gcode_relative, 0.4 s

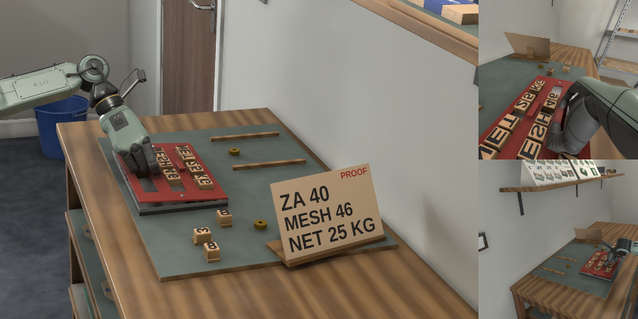R 467 -144 45, 44 -11 -89, -23 -97 1, 20, tips 23 28 129, 23 82 131, 8 54 76, -14 52 68. Base. Camera -223 -1646 819, 47 78 -41, 87 -50 5

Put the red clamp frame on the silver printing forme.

G91 G1 X-1.3 Y-0.1 Z-6.1 A3.2 B15.2 C0.2 S5.1
